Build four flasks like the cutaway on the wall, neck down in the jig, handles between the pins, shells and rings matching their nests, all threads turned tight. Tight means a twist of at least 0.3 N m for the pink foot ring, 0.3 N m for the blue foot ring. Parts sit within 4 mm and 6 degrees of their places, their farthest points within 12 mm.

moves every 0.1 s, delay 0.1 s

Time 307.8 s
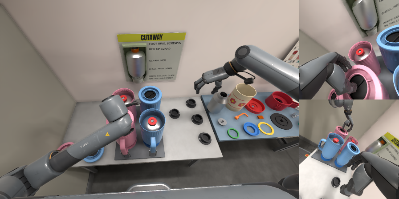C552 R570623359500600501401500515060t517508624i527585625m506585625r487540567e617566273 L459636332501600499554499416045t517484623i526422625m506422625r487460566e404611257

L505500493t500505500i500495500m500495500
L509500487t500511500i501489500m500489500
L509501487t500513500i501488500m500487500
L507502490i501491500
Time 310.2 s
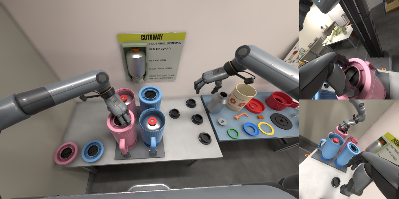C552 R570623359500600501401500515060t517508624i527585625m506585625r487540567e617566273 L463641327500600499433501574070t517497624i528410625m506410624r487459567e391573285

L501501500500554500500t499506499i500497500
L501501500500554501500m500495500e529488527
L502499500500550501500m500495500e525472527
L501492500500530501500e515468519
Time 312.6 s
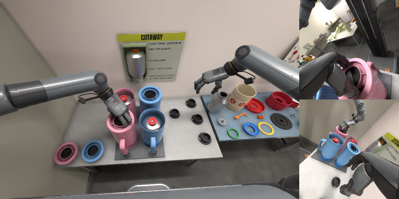C552 R570623359500600501401500515060t517508624i527585625m506585625r487540567e617566273 L463641326501600499425501566070t517497624i528409625m506410624r487460567e389562287

L500502501500555501500i500499500e535502529
L500502500500555502500t499503500
L500502500501554502500
L501502500501540501500
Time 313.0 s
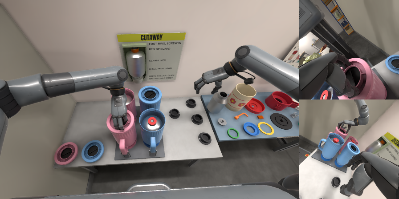C552 R570623359500600501401500515060t517508624i527585625m506585625r487540567e617566273 L462642327501600498497502600070t517496624i528409625m506409625r487460567e403563299

L501502500501519501500t499504499m500498500e509497506
hold
Lt499505499
Lt499505499m500497501
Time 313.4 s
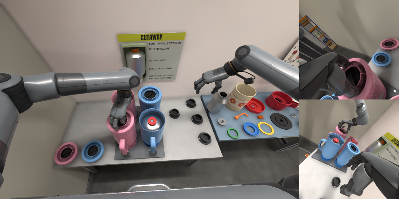C552 R570623359500600501401500515060t517508624i527585625m506585625r487540567e617566273 L463641327500600498533502594070t517496624i528409625m506409624r487460567e408562302

hold
Lt499506499
hold
hold
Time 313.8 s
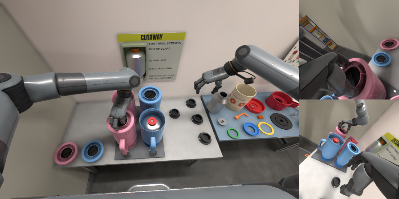C552 R570623359500600501401500515060t517508624i527585625m506585625r487540567e617566273 L463641327500600498533502594071t517496624i528409625m506409625r487460567e408562302

L500502501501514500500t499507499
L500502501501536499500e512492508
L501502500501550499500e514482510
L502502500502554500500m500496500e512476509
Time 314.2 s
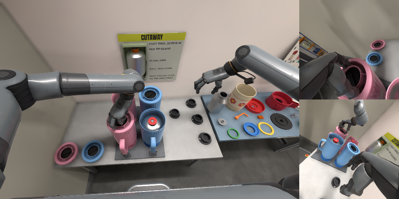C552 R570623359500600501401500515060t517508624i527585625m506585625r487540567e617566273 L463642327500600497563502578071t517496623i528409625m506409625r487460567e411561304

L502497499502541500500t498508499e507474506
L501489499501519499500
L499487501501491499500
L499493501501465500500t500501500m500501500
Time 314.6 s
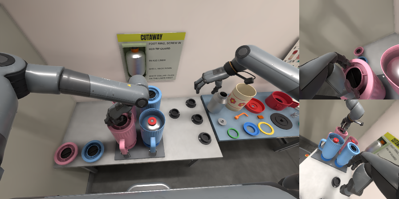C552 R570623359500600501401500515060t517508624i527585625m506585625r487540567e617566273 L463639326500600498590501543079t516503623i528409625m506406625r487460567e414552307

L499499501500450500500t501496501e494505497
L500501500499446500500t501495501m500503500
L500500500500446500500t501495501
L499499500500446500500
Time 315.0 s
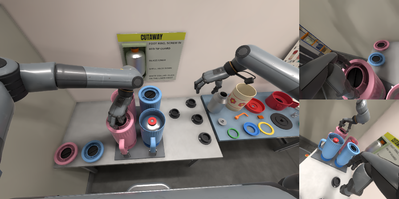C552 R570623359500600501401500515060t517508624i527585625m506585625r487540567e617565273 L463638326500600499538501592075t516500623i528409625m506408625r487460567e411553305

L499499500500447499500
L498500500500447499500
L499500499500446500500e467495475
L499500499500446500500
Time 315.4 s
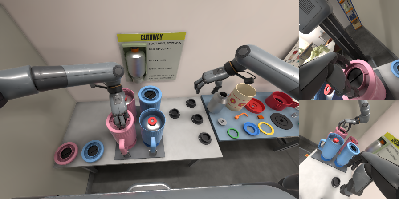C552 R570623359500600501401500515060t517508624i527585625m506585625r487540567e617565273 L463638327500600499459501591073t517498624i528409625m506409625r487460567e400555298

L500508499500461499500
L500519499500483499500
L500520500500507499500
L500511501500529500500e519508517
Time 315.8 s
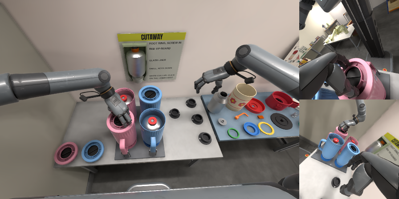C552 R570622359500600501401500515060t517508624i527585625m506585625r487540567e618565274 L463642327500600498424501565069t517496624i528408625m506411624r487460567e391555290

L500508500501541501500t500503499i500501500m500497500e527506523
L500507501501545501500e528505522
L499507500501545502500m500496501e528505520
L499507500502545502500t500505499i500502500e526503517
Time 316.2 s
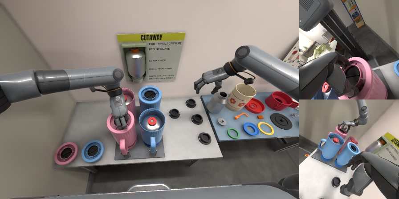C552 R570623359500600501401500515060t517508624i527585625m506585625r487540567e617565274 L463643327502600497472503596069t517495624i528407624m506411624r487460567e400558298

L499507500502545501500t500505500i500503501m500495502e527497517
L500507501502545501500t500506500e524495514
L500507501502538501500t500506500m500494502e517497509
L500507501503527501500t499507499
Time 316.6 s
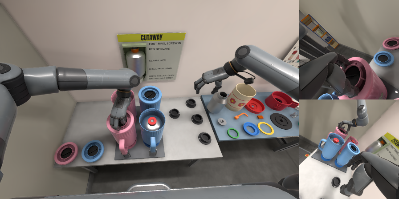C552 R570623359500600501401500515060t517508624i527585625m506585625r487540567e617566274 L463643327501600496535503594069t518495624i528407625m506411624r487460567e410557305

L499507501503520500500i500504500m500493501
L499507501502518500500t497508499m500492501
L499506500502514500500t494509499i500505501
L499506500502509500500t492510499m500490501
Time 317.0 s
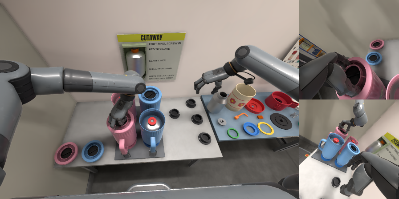C552 R570623359500600501401500515060t517508624i527585625m506585625r487540567e617566274 L463643327500600497558503581067t522495624i528409625m506412625r487460567e414556306

Li500503500m500489500
Lt490511498
Lt489511497m500488499
Lt488512497i500502500
Lt488512497i500501500m500487499
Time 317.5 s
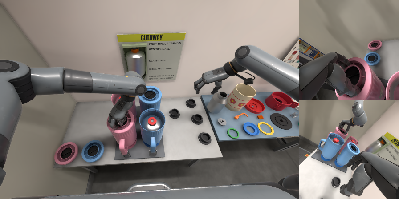C552 R570623359500600501401500515060t517508624i527585625m506585625r487540567e617566274 L463643327499600498560502580067t521495624i527410625m506412625r487460567e414556306

Lt488513497
Lm500487500
Lt490514497i500499500m500487500
Lt490514496i500498500m500486499
L500505500501502500500
